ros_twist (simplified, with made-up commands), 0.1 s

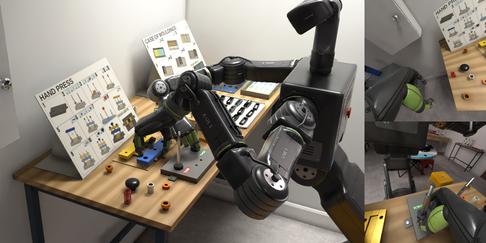R 401 17 49, -29 -31 -91, -74 67 1, 23, tips 15 20 124, 15 73 125, 6 43 74, -10 40 66, -21 39 60. L 343 420 231, 0 -1 -100, -94 -34 0, 26, tips 15 -18 124, 15 -75 125, 6 -43 74, -10 -40 66, -22 -39 60. Base. Camera -176 1340 828, 39 -81 -43, -90 -44 2

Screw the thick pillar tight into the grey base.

right_twist: {linear: {x: -0.008, y: 0.003, z: -0.021}, angular: {x: 0.00, y: 0.01, z: 1.93}}
right_gripper: {position: 0.023}
right_thumb: {thumb_x: 0.000, thumb_y: 0.000, thumb_z: 0.000}
right_index: {index_x: 0.000, index_y: 0.000, index_z: 0.000}
right_middle: {middle_x: 0.000, middle_y: 0.000, middle_z: 0.000}
right_ring: {ring_x: 0.000, ring_y: 0.000, ring_z: 0.000}
right_little: {little_x: 0.000, little_y: 0.000, little_z: 0.000}
left_twist: {linear: {x: 0.000, y: 0.000, z: 0.000}, angular: {x: 0.00, y: 0.00, z: 0.00}}
left_gripper: {position: 0.026}
left_thumb: {thumb_x: 0.000, thumb_y: 0.000, thumb_z: 0.000}
left_index: {index_x: 0.000, index_y: 0.000, index_z: 0.000}
left_middle: {middle_x: 0.000, middle_y: 0.000, middle_z: 0.000}
left_ring: {ring_x: 0.000, ring_y: 0.000, ring_z: 0.000}
left_little: {little_x: 0.000, little_y: 0.000, little_z: 0.000}
cmd_vel: {linear: {x: 0.000, y: 0.000}, angular: {z: 0.00}}
